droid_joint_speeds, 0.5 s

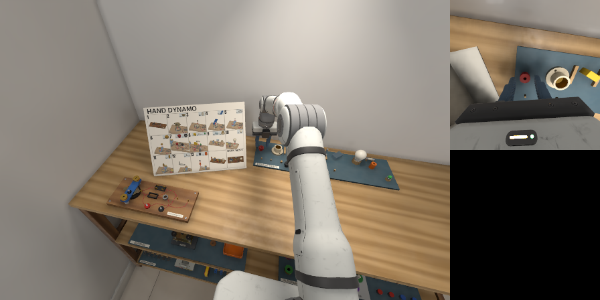R joints -13 61 60 0 59 0, 748 159 50, 0 0 -100, 23 -97 0, 39. Torso joints 556. Base. Camera 3 169 730, 69 16 -71, 23 -97 0

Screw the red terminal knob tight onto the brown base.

[0.00, 0.04, 0.00, 0.00, -0.04, 0.00, 0.64, 0.000, 0.000, 0.000, 0.000]
